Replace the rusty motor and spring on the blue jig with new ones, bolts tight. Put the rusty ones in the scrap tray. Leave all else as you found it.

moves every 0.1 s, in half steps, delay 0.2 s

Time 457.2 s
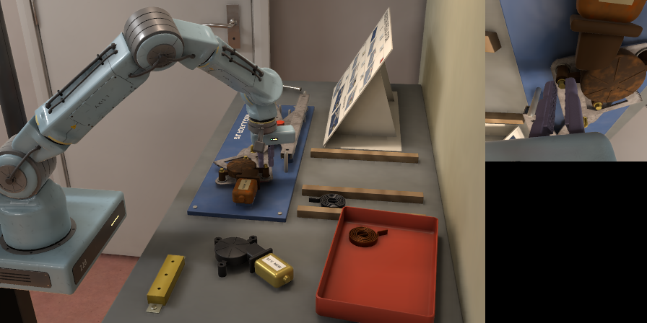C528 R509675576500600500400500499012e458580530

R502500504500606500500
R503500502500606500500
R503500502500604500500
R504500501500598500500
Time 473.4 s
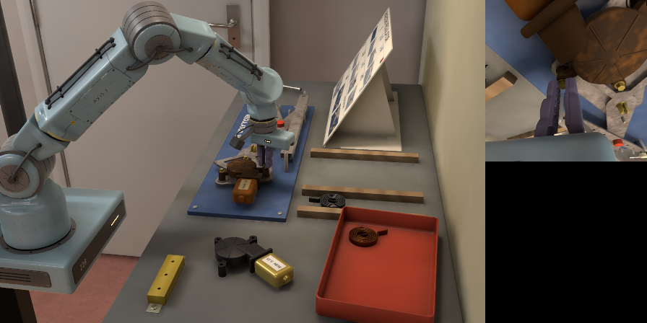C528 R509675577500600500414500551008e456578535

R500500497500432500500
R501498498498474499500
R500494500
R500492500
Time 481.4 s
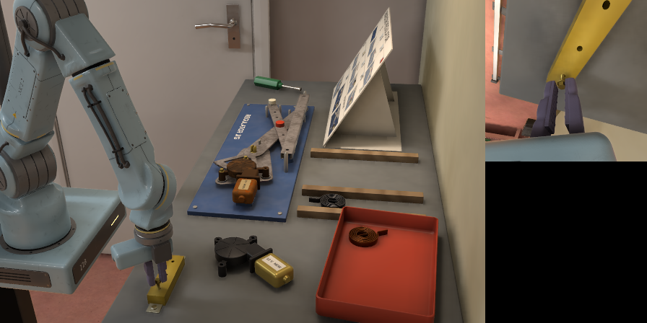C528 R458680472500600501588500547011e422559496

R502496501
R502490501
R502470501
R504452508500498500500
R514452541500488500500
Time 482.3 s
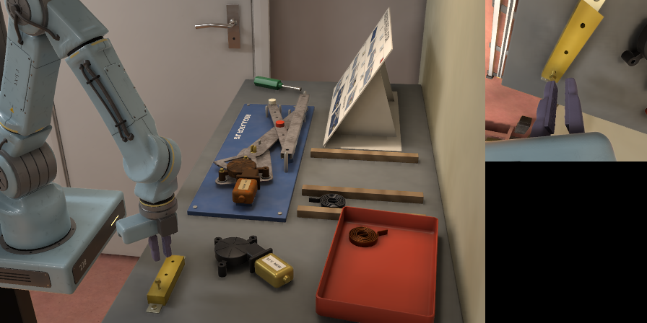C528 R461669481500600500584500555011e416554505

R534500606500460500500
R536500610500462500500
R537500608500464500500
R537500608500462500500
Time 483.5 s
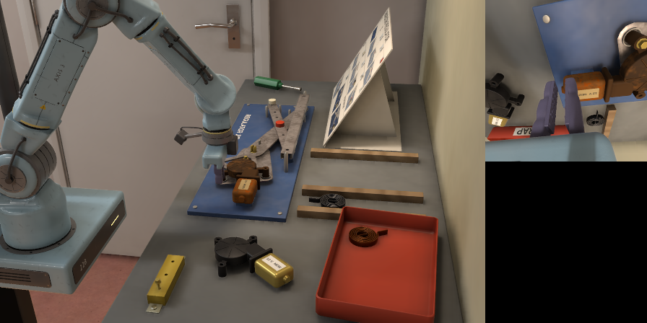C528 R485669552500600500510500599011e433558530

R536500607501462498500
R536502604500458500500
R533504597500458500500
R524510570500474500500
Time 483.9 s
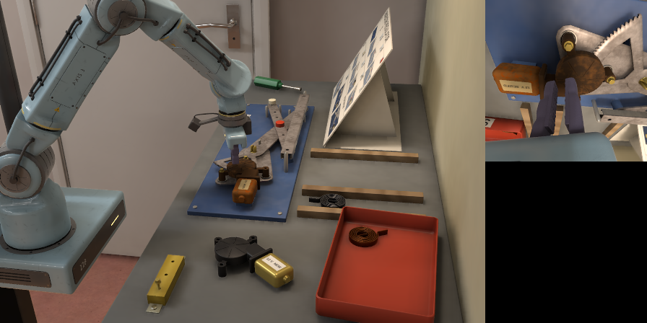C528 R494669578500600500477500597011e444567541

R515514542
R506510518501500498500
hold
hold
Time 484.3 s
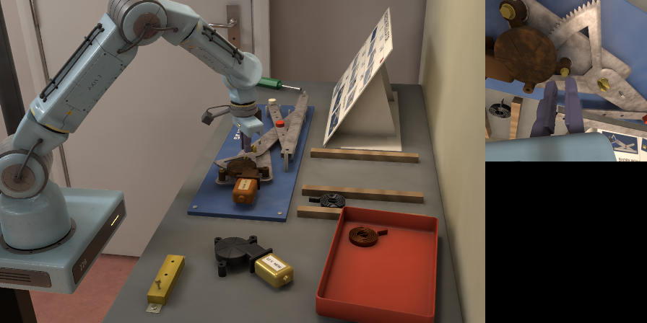C528 R498671592499600500461500592011e449572547

R500500500
R500504500
R500514500
R500524500500502500500
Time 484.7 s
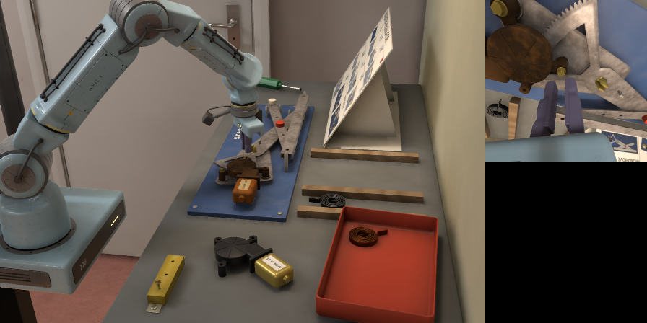C528 R498671592500600500462500592011e449572547

R500522500
R500516500500502500500
R501510498
R501506496
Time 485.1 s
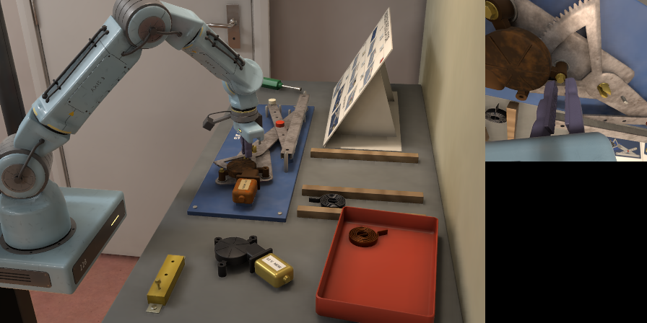C528 R498675592500600500462500593011e450574548

hold
hold
R500500500500500500489
hold
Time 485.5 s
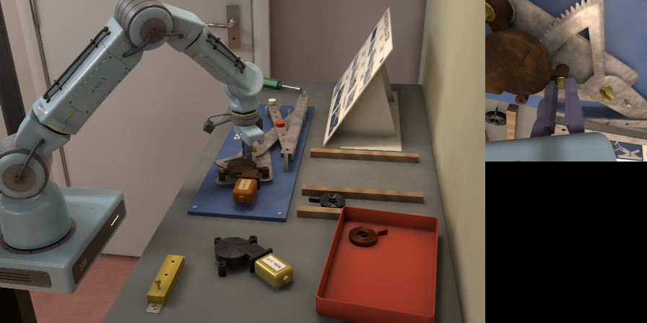C528 R498676591500600500463500593011e451575548

hold
hold
hold
hold
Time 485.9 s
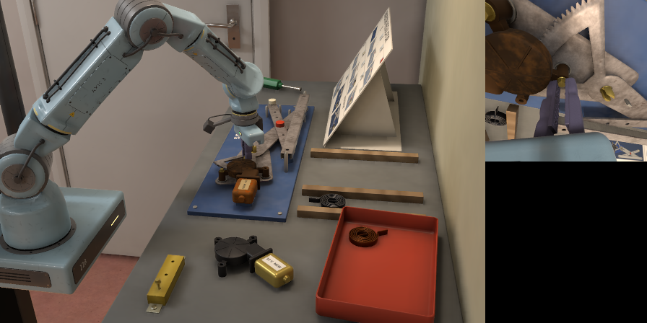C528 R498676591500600500463500593008e451575548

hold
hold
R500500500500482500500
R499500502500460500500
R497500500500428500500
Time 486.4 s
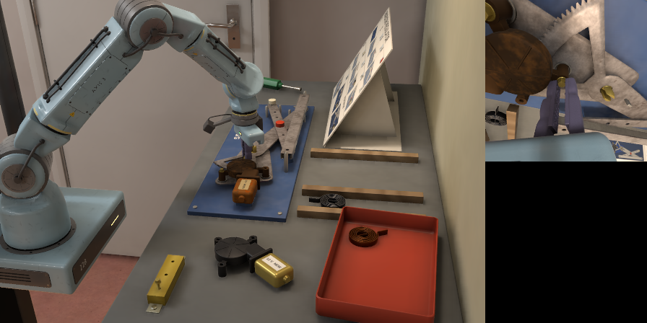C528 R498676591500600500463500593008e451575548

R494500501500400500500
R496500499500390500500
R496500499500386500500e519514466
R494500498498388499500
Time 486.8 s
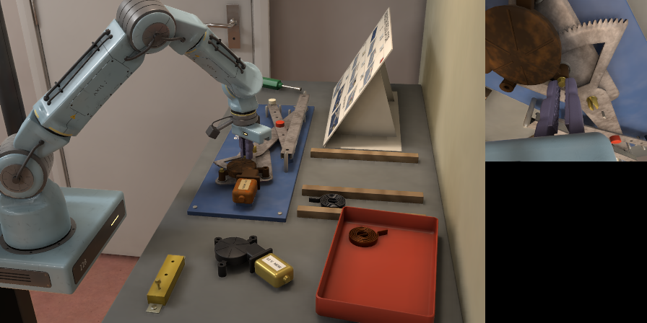C528 R498676591500600500422500563008e453576544

R495500496500390500500
R498500496500392500500
R498500496500392500500
R498500496498406499500
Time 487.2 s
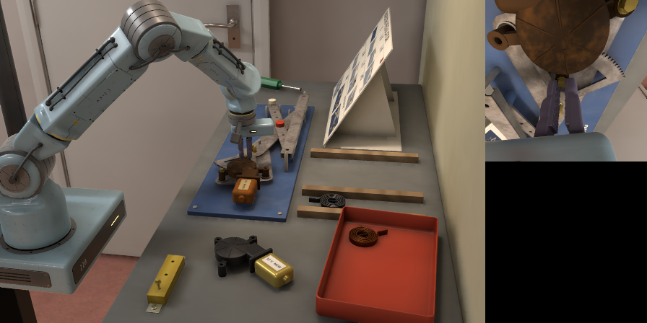C528 R497676591500600500401500483008e456578537

R500500497498424499500e512512479
R500500497500454500500
R500500500500482500510
R500500500500498500504
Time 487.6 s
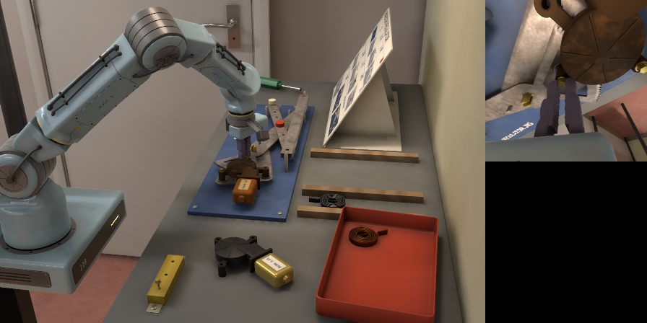C528 R496676590500600500436500423008e459581532

R500500500500504500500
R499500502500536500500
R498500503500578500500
R498500506500600500500
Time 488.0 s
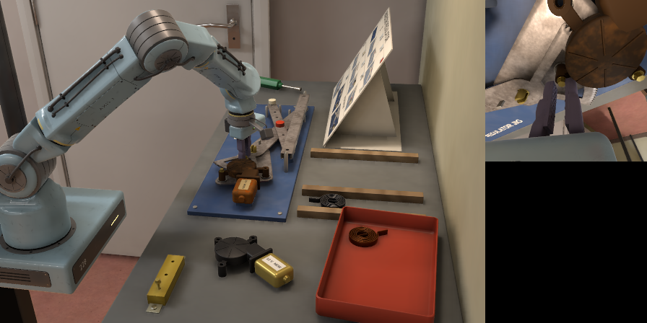C528 R496676590500600500439500421012e459581532

R501500506500606500500
R503500505500606500500
R503500505500606500500
R503500505500606500500
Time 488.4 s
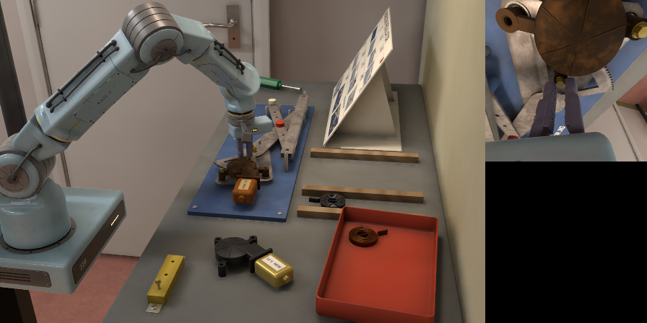C528 R496676591500600500404500473012e456578536

R505500504500606500500
R506500502500606500500e490494523
R508500499500602500500
R507500498500576500500
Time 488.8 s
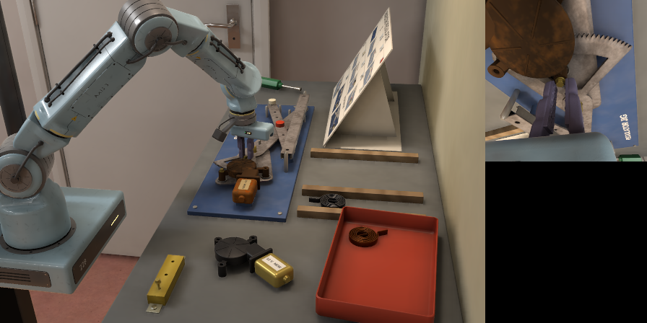C528 R497676592500600500420500559012e453576544

R504500498500542500488
R501500498500520500500
hold
hold
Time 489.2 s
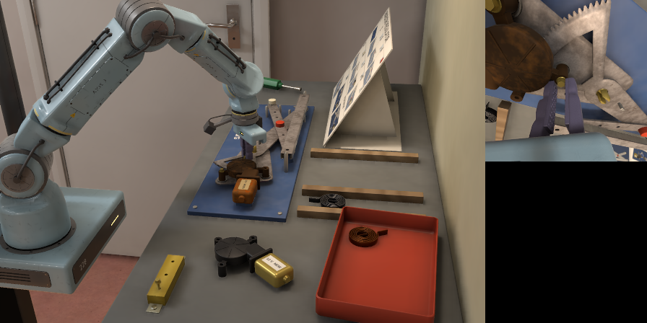C528 R498676592500600500457500590009e451575547

hold
hold
R500500500500496500500
R497500500500462500500
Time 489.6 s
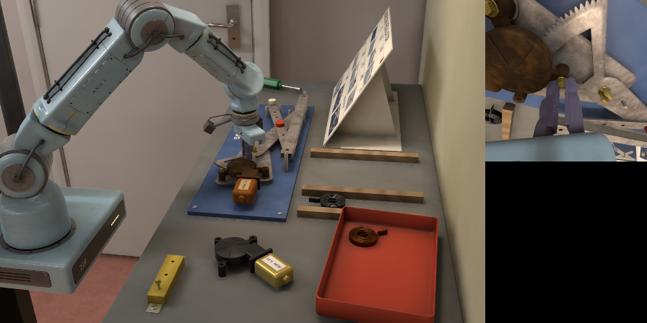C528 R498676592500600500458500591008e451575547

R497500500500416500500
R496500499500394500500
R496500499500390500500
R494500498500390500500
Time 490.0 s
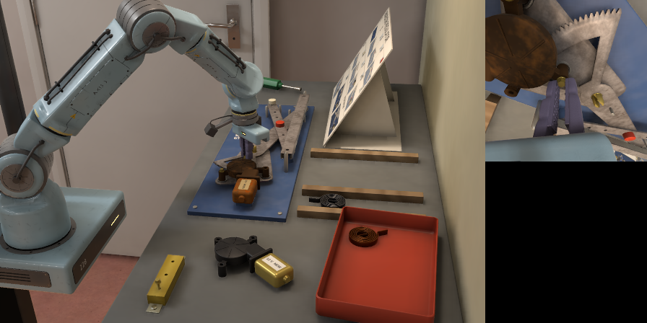C528 R498676592500600500425500566008e453576543

R495500496498390499500
R498500496500392500500
R498500496500392500500e516516467
R498500496500396500500
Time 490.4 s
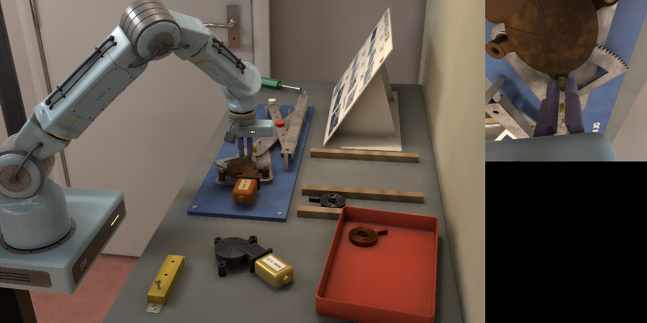C528 R497676591500600500400500499008e455578539

R500500497500408500500
R500500497500428500500
R501500498500460500500
R500500500500488500510
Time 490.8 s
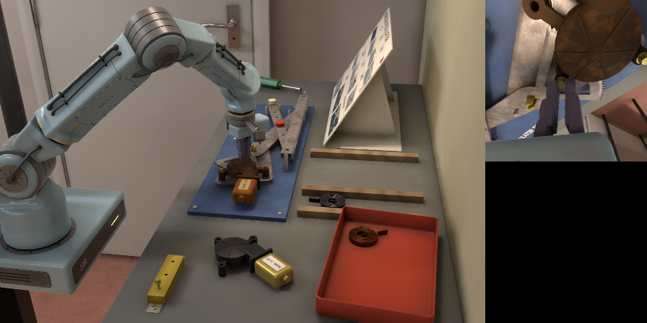C528 R496676590500600500434500425008e459581532

R500500500500500500503
R499500502500514500500
R499500502500554500500
R498498503500590500500
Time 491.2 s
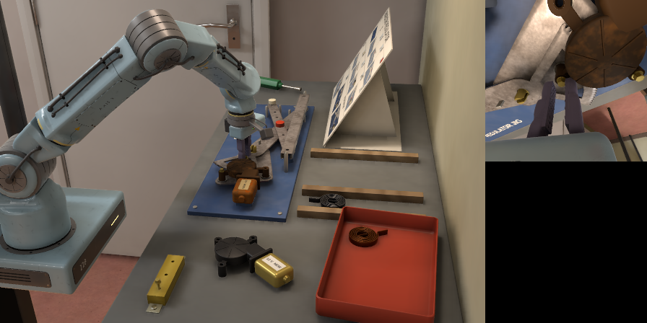C528 R496676590500600500443500418012e459581531

R501498506500604500500
R502500507500606500500e490490523
R503500505500604500500
R503500505500604500500
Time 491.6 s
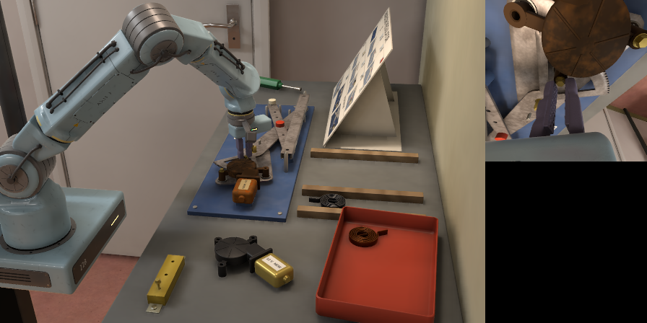C528 R496676591500600500407500462012e456579536

R503500505500606500500
R506500502500606500500
R507500501500606500500
R506500499500594500500
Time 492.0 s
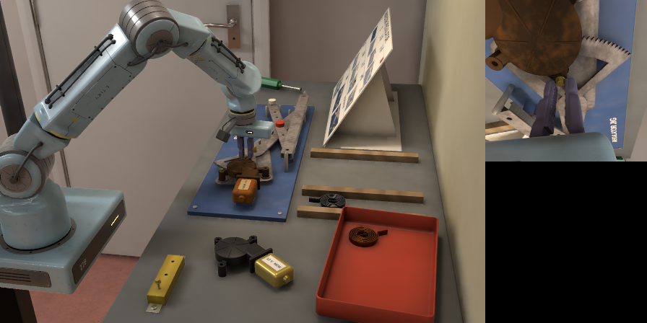C528 R497676592499600500413499550012e453576543

R506500499500562500500
R503500500500532500488
R501500498
R500500500500502500500
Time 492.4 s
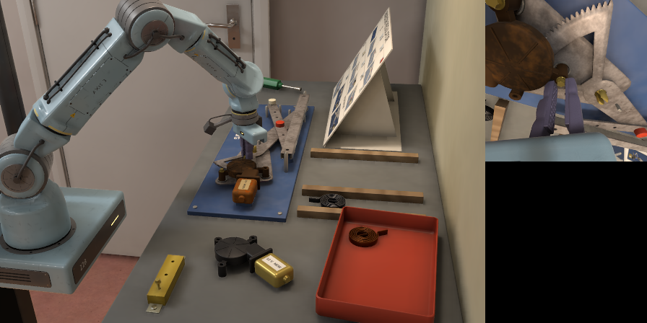C528 R498676592500600500455500589012e451575547

hold
hold
hold
R498500499500486500500
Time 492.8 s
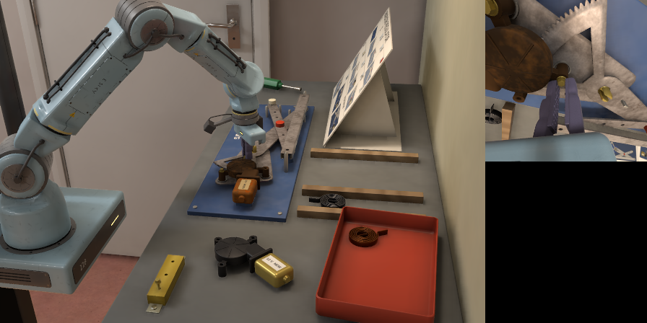C528 R498676592500600500458500591008e451575547

R497500500500444500500
R494500501498404499500
R494500498498390499500e517512465
R494500498500388500500
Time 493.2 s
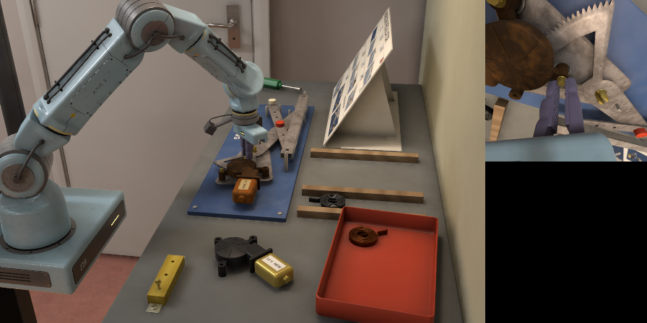C528 R498676592500600500442500581008e452575546

R495500496500390500500
R495500496500392500500
R497500495500392500500
R499500494500392500500
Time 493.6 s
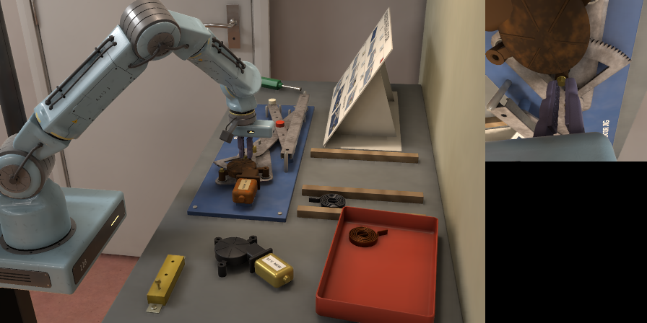C528 R497676591500600500401500511008e455578539

R499500494500402500500
R501500496500414500500
R501500496500440500500
R501500498500474500500
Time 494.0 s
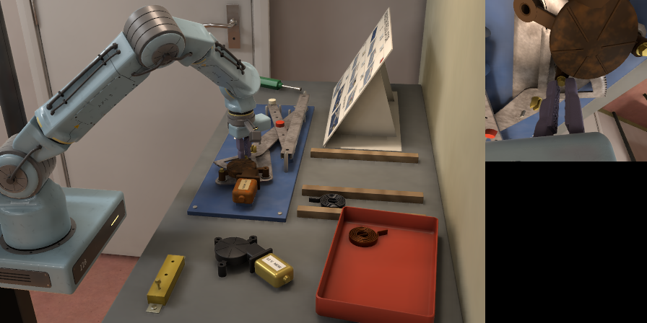C528 R496676590500600500422500437008e458580533

hold
hold
R500500500500500500510
R500500500500500500503
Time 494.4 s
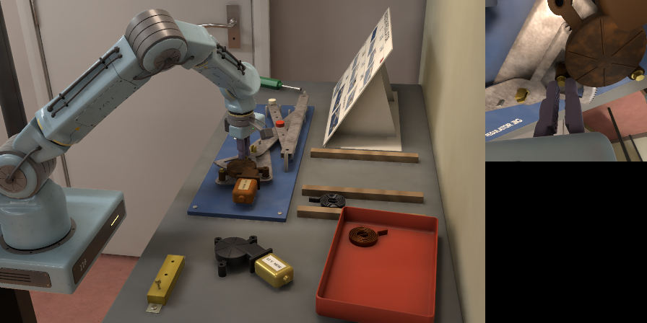C528 R496676590500600500443500418008e459581531

R500500500500510500500
R499500502500550500500
R499500504500588500500e492490517
R498500506500602500500
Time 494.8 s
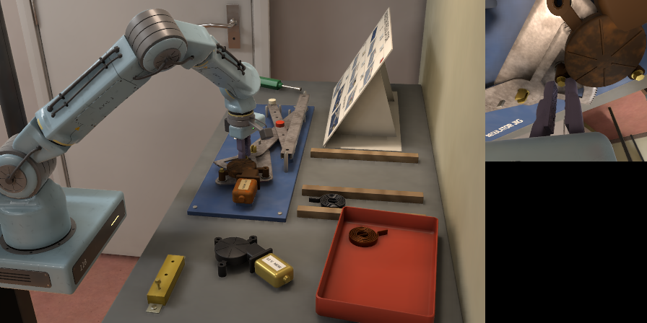C528 R496676590500600500436500423011e458580533

R501500506500606500500
R502500507500606500500
R505500507500606500500
R505500504500606500500
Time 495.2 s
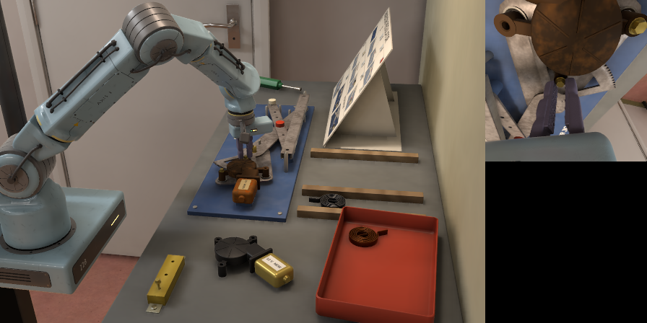C528 R496676591500600500401500489011e455578538

R505500504500606500500
R506500502500604500500
R508500499500596500500
R507500498500568500500
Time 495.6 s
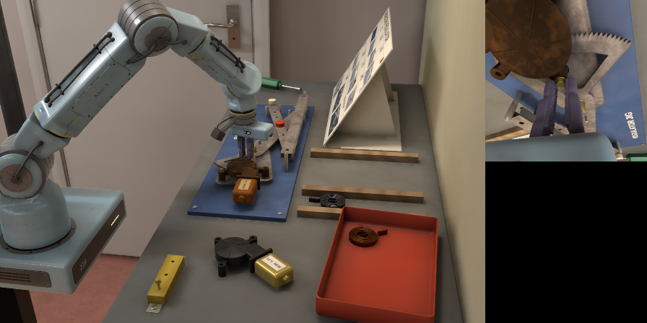C528 R497676592500600500417500556011e453576543

R501500498500536500488e499500502
R501500498500514500500
hold
hold
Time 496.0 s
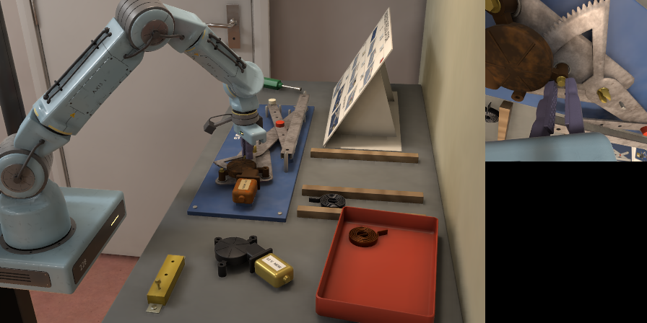C528 R498676592500600500458500591009e452575546

hold
hold
R500500500500488500500
R497500500500448500500
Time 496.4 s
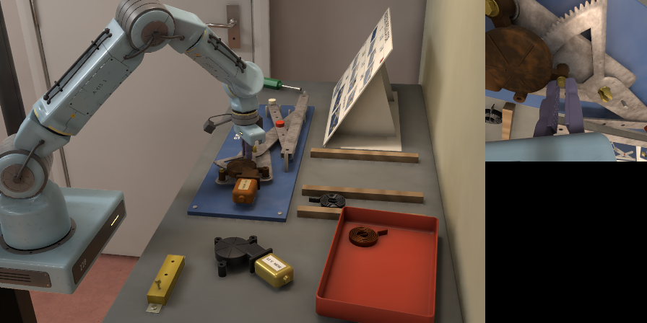C528 R498676591499600500458500591008e452575546

R496500499500408500500
R496500499500390500500
R496500499500388500500
R497500498500390500500
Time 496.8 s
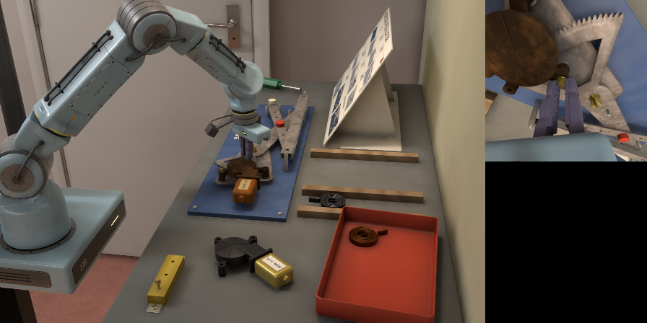C528 R498676592499600500428500569008e453576544

R495500496500392500500
R498500496500392500500
R498500496500392500500
R498500496500398500500e515514471
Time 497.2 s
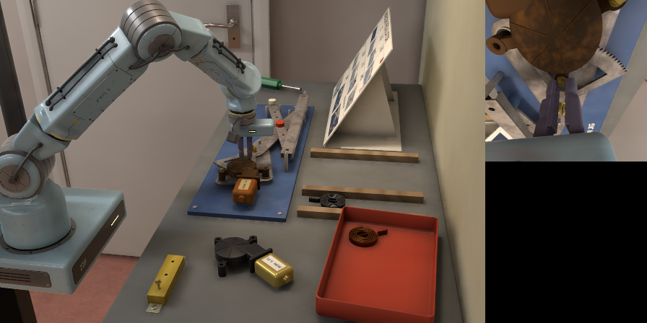C528 R497676591500600500402500483008e457579536

R501500496500412500500
R500500497500438500500
R500500500500472500500
R500500500500492500510
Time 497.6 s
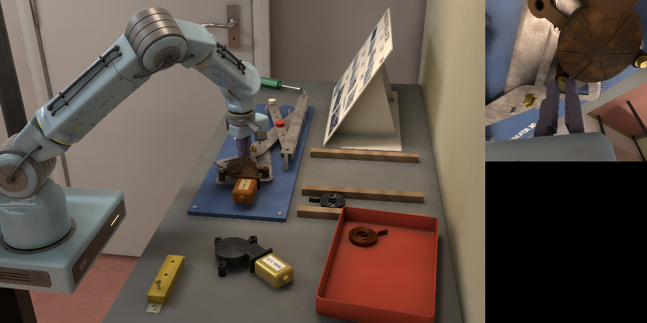C528 R496676590500600500433500426008e459581532

R500500500500500500503
R499500502500524500500
R498500503500566500500
R499500504500596500500
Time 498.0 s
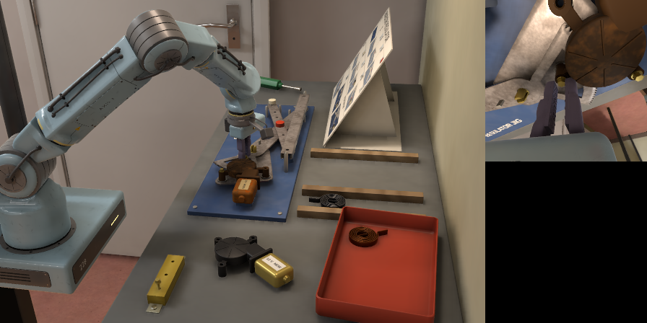C528 R496676590500600500443500418015e459581531

R501500506500606500500
R502500507500608500500e489490524
R503500505500606500500
R505500504500604500500
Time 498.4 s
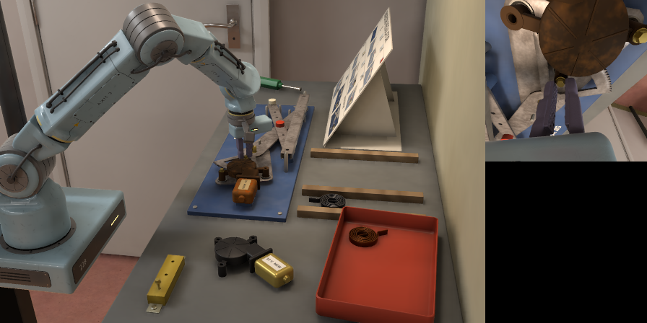C528 R496676591499600500405500468012e457579536

R503500505500604500500
R506500502500606500500
R507500501500606500500
R506500499500586500500
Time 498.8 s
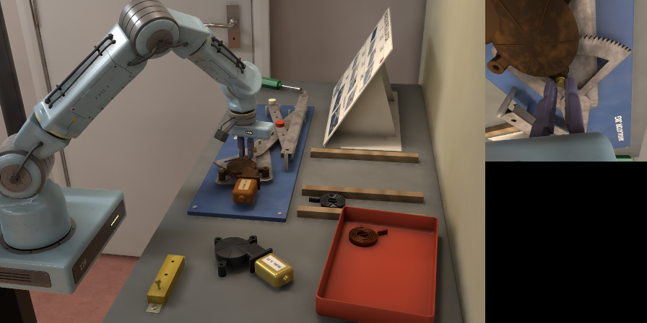C528 R497676592499600500411499546012e454576542

R504500498500554500500
R504500498500526500488
R501500498
hold
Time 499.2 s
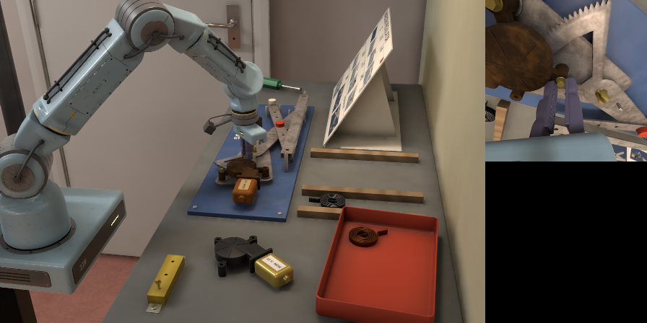C528 R498676592500600500455499589012e451575547

hold
hold
hold
R498500499498474499500
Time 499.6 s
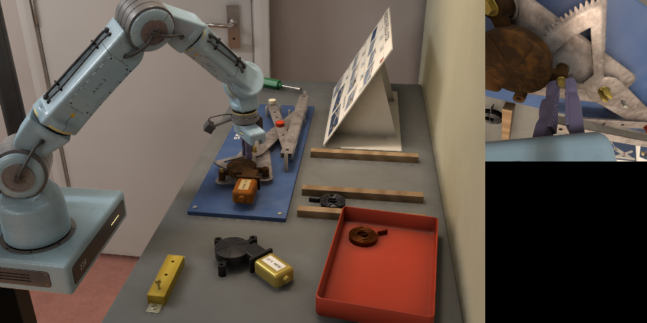C528 R498676592500600500458499591009e451575547

R497500500498430499500e513508477
R496500499500398500500
R494500498500388500500
R495500496500388500500
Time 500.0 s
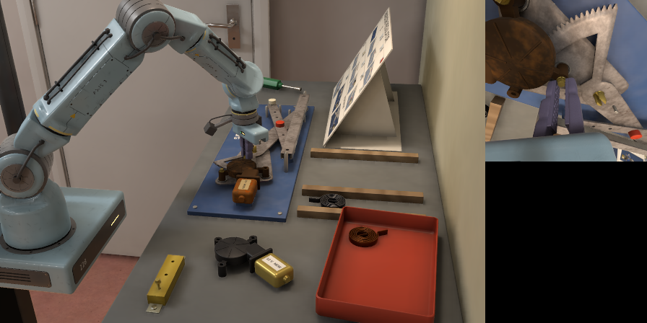C528 R498676592500600500429500571009e454576543

R495500496500390500500
R498500496500392500500
R498500496498394499500
R499500494498394499500
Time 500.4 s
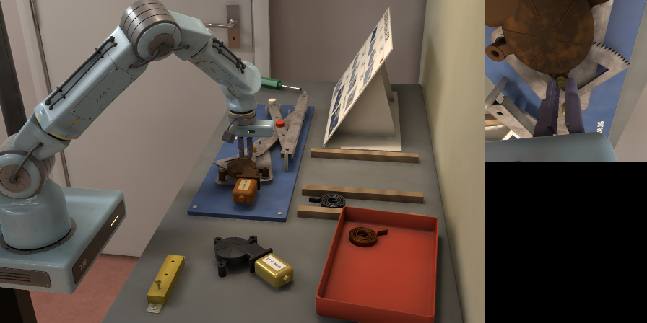C528 R497676591500600500400500494009e456579536

R499500494500404500500
R501500496500420500500
R501500498500450500500
R500500500500482500510e505506494
